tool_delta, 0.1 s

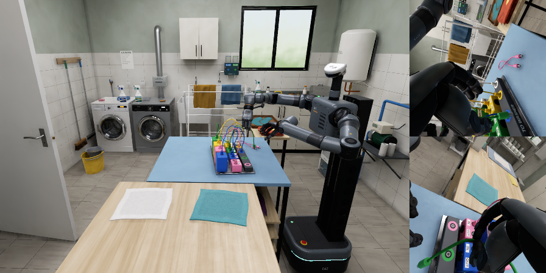R 290 501 1509, -1 100 -1, -32 -1 -95, 0, tips 18 36 108, 24 51 110, 6 45 63, -14 43 56. L 406 537 1499, -59 78 22, -2 26 -97, 44, tips 17 -16 123, 26 -77 125, 6 -77 125, -15 -77 121. Base. Camera 736, 0 34 94, 100 0 0

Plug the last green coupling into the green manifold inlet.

R499500501500500500501t501512494i499488492m500500500r500500500 L501495537499506499499t500500500i500500500m500500500r500500500 B500500500
